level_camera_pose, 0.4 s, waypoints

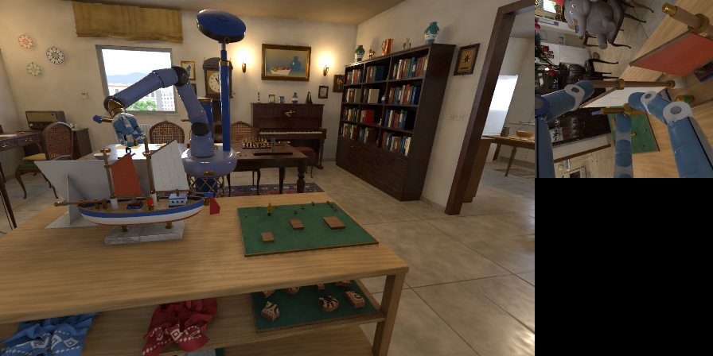R -482 155 901, 60 46 -65, -10 85 52, 34, tips 0 -45 146, 13 7 147, -13 7 148. Base. Camera 507, 1 31 95, 100 -2 0
R380539475560546435490585552034t500500500i500500500m500500500 B500500500

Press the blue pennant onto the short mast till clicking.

R364535463552562441462578549018i492499497m509499497
